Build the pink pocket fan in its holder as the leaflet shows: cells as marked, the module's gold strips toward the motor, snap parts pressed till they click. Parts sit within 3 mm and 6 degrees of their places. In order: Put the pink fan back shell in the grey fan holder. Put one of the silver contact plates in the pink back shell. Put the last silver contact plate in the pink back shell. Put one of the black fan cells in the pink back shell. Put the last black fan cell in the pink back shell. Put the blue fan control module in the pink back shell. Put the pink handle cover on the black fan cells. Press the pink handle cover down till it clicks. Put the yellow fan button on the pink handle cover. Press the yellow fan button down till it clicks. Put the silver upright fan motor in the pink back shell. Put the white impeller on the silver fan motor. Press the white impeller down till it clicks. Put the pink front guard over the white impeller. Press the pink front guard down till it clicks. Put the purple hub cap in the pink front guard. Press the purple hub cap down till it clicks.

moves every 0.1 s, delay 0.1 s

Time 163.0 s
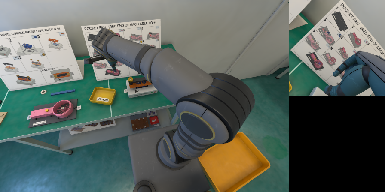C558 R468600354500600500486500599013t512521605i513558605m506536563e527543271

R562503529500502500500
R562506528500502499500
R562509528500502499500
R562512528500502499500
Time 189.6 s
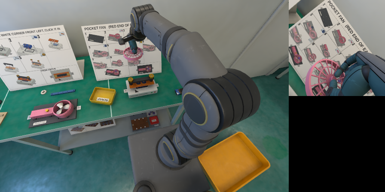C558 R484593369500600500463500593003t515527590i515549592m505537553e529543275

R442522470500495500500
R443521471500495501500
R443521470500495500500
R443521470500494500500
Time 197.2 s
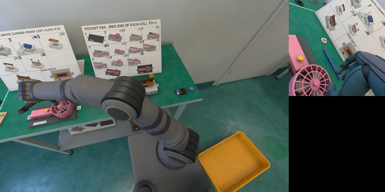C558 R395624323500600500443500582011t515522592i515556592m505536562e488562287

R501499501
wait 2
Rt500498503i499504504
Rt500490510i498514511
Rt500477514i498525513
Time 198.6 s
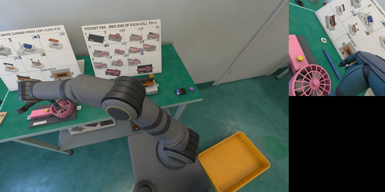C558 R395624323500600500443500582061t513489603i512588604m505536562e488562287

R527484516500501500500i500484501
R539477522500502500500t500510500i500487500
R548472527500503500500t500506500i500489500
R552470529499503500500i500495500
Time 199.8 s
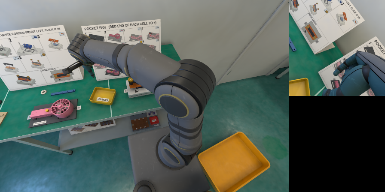C558 R441603349499600500450499587022t513514604i513561605m505536562e519545281

R559494536500504499500
R560497536500504500500t500501500
R561498535500504500500
R562500533500504500500
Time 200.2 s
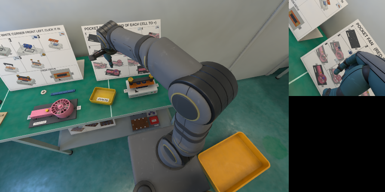C558 R461600362500600500454500589022t513515604i513563605m505536563e525544279

R563500530500504499500
R564500527500504499500
R566500524500504500500
R567500521500504500500
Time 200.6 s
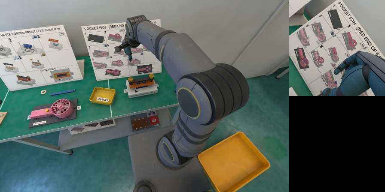C558 R483600372500600500459500591022t513515604i513563605m505536563e528544278

R567500517500504500500
R568500514500504500500
R568500511500504500500
R569502507500504500500
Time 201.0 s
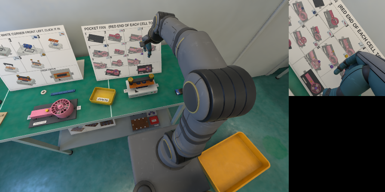C558 R506600379499600500463500593022t513515604i513563605m505536563e530544279

R569506502500504499500
R568511496500504499500
R566516490500504499500
R563520484500504500500
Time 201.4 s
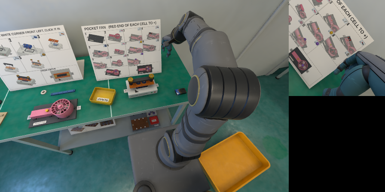C558 R530602380500600500467500595022t513515604i513563605m505536563e532544279

R559525478499504500500
R555530473499504500500
R550534469
R546536466500503500500
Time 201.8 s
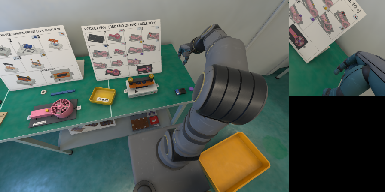C558 R551610373499600500472500596022t513515604i513563605m505536563e534544278

R542536465500503499500
R538534466500503499500
R530527473
R521519481499501500500
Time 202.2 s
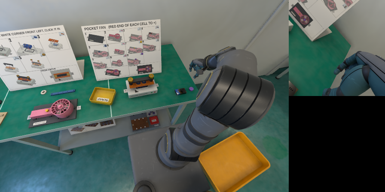C558 R566622361500600501475499597022t513515604i513563605m505536563e536544277

R511510491499501500500
hold
R501501500
hold
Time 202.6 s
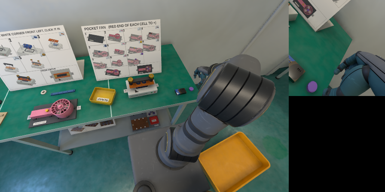C558 R571627356500600500476500597022t513515604i513563605m505536563e537544278

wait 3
R499500501
hold
hold
R499507501
R498515501
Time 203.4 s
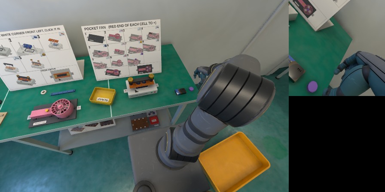C558 R571627356500600500477500597022t513515604i513563605m505536563e537544278

R497529501
R496538501
R497541501
R498537501
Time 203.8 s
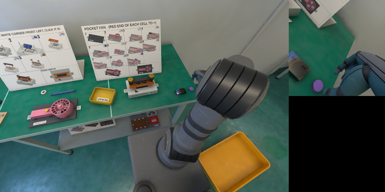C558 R570636356500600500477500597022t513515604i513563605m505536563e537545283

R500526500
R500517500
R500509500
hold
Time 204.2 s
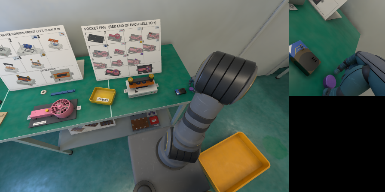C557 R573642356500600500476500597022t513515604i513563605m505536563e542542289

hold
hold
Rt500505500i500495500
hold
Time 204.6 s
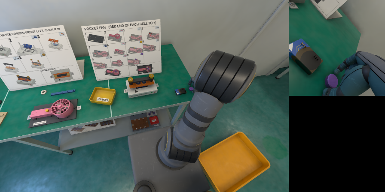C558 R570647356500600500477500597021t513515604i513563605m505536563e539547291

Rt500505500
Rt500504500i500494500
Rt500504500i500494500
Rt500504500i500494500
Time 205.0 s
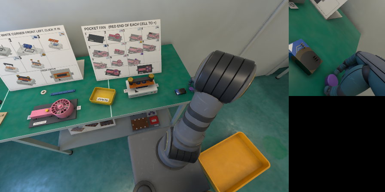C558 R570647356500600500477500597015t513521605i513561606m505536563e539547291

Rt500504500i500493500
Rt500504500i501492499
Rt500502499i501493498m500500499
Rt500506498i501490497m500500497
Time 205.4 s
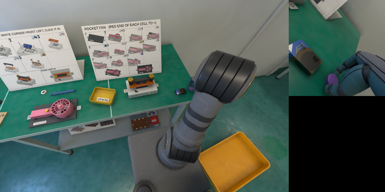C558 R570647357500600500476500597011t513523605i512558606m505536563e539547291

R500499500
R500496500t501508498m500500497
R500487500m500500497
R500477501
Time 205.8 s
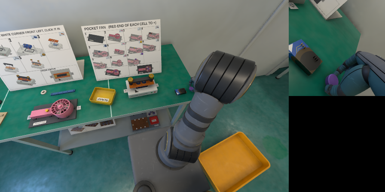C558 R570646356500600500477500597010t513523604i512556605m505536559e539547290

R500466501
R501459501m500500497
R501460500
R500468500
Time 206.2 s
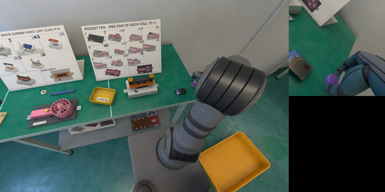C558 R570635356500600500477500597010t513523604i512556605m506536556e537545283

R500480500
R500490501t500507499m500501499
hold
hold
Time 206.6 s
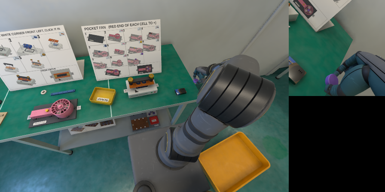C558 R570628356500600500477500597011t513523605i512556605m506537555e536544278

hold
R493497501500499500500
R485493501500498500500
R470485501500496500500
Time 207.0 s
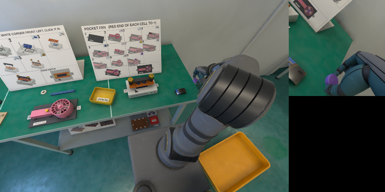C558 R569627356500600500476500597011t513523605i512556605m506537554e536544277

R458479500500495500500
R448473500500494500500
R442471500500493500500
R440470501500492500500
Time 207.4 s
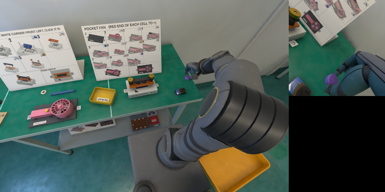C558 R554620356500600500470500596011t513523605i512556605m506537554e535543268

R439471501500492500500t500508498
R438472500500492501500
R437474499500492501500
R437477497500492501500
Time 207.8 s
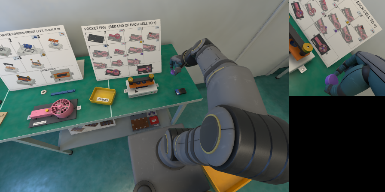C558 R533610356501600500462500592011t513523605i512556605m506537554e533544259

R436480496500492500500
R435483495500492500500
R434486494499492500500
R434489492499492501500
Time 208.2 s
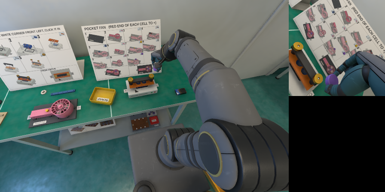C558 R510603355501600500453500588011t513523605i512556605m506537554e532545256

R434492490499491501500
R434495489500491501500
R433497488500491501500
R434500488500492501500
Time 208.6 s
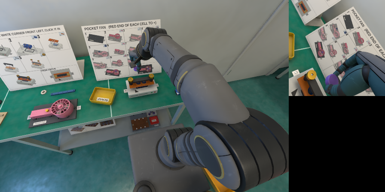C558 R487600351501600499444501583011t513523605i512556605m506537554e531544258

R434500487500492501500
R434502487500491501500
R434504486500491500500
R435508484500491500500
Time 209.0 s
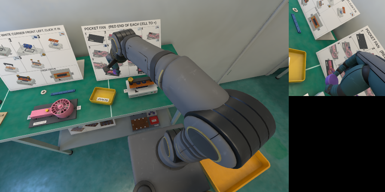C558 R464601346501600499436501577011t513523605i512556605m506537554e529544264

R436511483500492501500
R437514482500492501500
R438517481500492501500
R439520480500492501500
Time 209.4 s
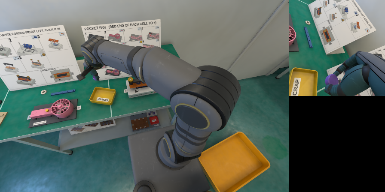C558 R442604340502600499429502570011t513523605i512556605m506537554e525544276

R440524479501492501500
R442527478501492501500
R444529478501492501500
R445530477500492501500
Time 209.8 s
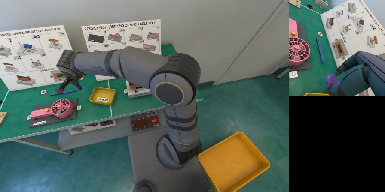C558 R421613332501600500422501563011t513523605i512556605m506537554e516548289

R446531477500492500500
R448531478500493500500
R452528480500493500500
R463522485501495501500e469526507
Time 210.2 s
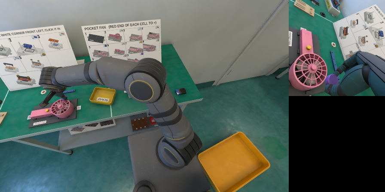C557 R405619322502600500417502555011t513523605i512556605m506537554e505552295

R475515491501496501500
R488508496
hold
hold
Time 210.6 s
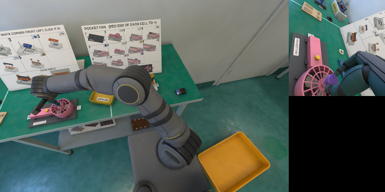C557 R396624319501600500414501551011t513523605i512556605m506537554e496559297

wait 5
R502499501
hold
hold
R501499500
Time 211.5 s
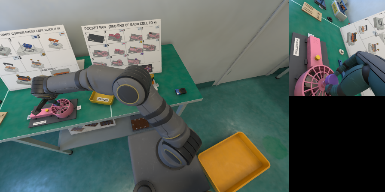C558 R393628321501600500415501552011t513523605i512556605m506537554e493564298

hold
R501500500
R500504501
R500508501
R500511501499500500500
R501511500
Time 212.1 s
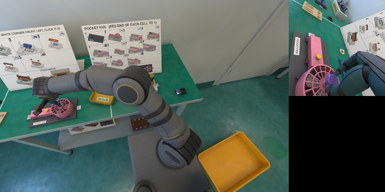C558 R393630321501600500415501552011t513523605i512556605m506537554e492564298

R501509501
R501507500
R501505500
R501504500
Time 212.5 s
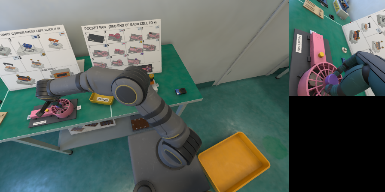C557 R396629319501600500414501551011t513523605i512556605m506537554e495561298

R501503501
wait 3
Rt500504499i500496499
Rt499500500i500499500
Rt500499500i500501500
Rt500498500i500502500
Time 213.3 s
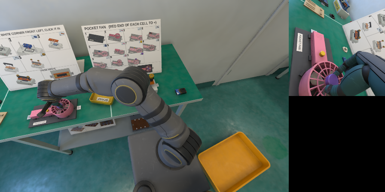C558 R393634321501600500415501552012t512522605i512557605m506537554e491565299

Rt500498500i500502500
Rt500497500i500503500
Rt500494500i500507500m500499503
Ri500508500m500500505
Rm500500505
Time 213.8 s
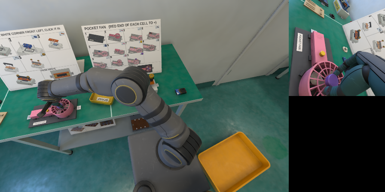C558 R393634321501600500415501552017t512519605i512560605m506537555e491565299

Rt500499500i500501500m500500505
R501497500
R501492500i500499500
R498489502i500499500m500500501
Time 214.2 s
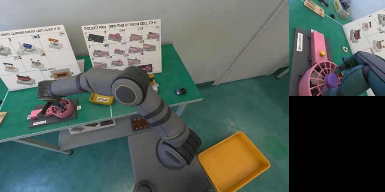C558 R393634321501600500415501552022t512515605i512565605m506537561e491565299

R493489505
R489494508
R487499509500500501500
R490504508
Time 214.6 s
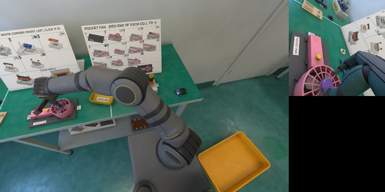C558 R391631322501600500415501552022t512516605i512564605m506537562e490567299

R495508505
R499511503
R500514502
R501516502t501504499
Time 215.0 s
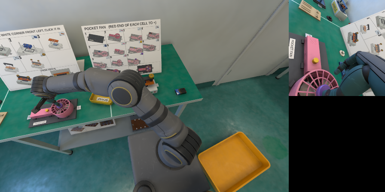C558 R388632324500600499415500552025t512512605i512564605m506537562e488570300

R501515502501500500500
R501512502t501505500
R500508502t500506500
R500500502t500506501
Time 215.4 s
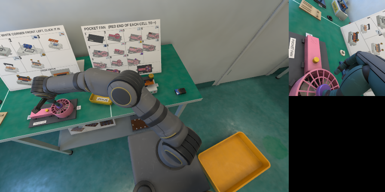C558 R388632324501600499415501552025t513513604i512564605m506537562e487570301

R500490502t500507501
R504481501
R513472499t500503500
R519473498t500498500
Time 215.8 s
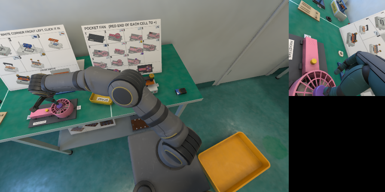C557 R392624322501600500414501551019t513519605i512564605m506537562e492564299

R518480498
R512488498t500497500
hold
hold
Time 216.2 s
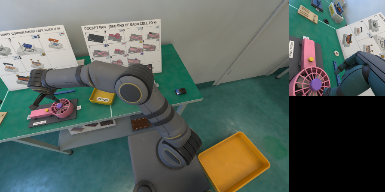C558 R394622323500600500415500552021t513516605i512564605m506537562e494562298

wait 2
R502493498t500494500i500505500
R502485495t500489500i500510500
R504471489t500487500i500512500
R505463486
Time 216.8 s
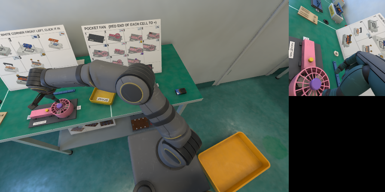C557 R398616320500600500414500551028t513511605i512568605m506537562e499557297

R504464486
R503472489
R502484494
hold
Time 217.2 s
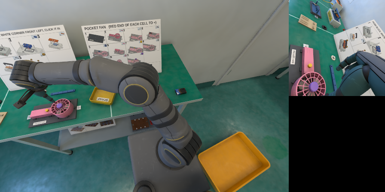C558 R395609318500600500415500552041t513502605i512576605m506537562e497558295

hold
hold
hold
hold
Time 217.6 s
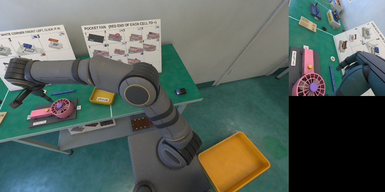C558 R396607317500600500415500552042t513502605i512576605m506537562e498558294

hold
hold
hold
hold
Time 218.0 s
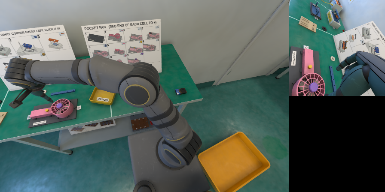C558 R396607317500600500415500552042t513502605i512576605m506537562e498558294

hold
hold
hold
hold
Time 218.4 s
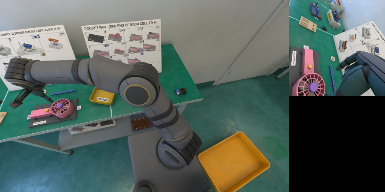C558 R396607317500600500415500552042t513502605i512576605m506537562e498558294

done
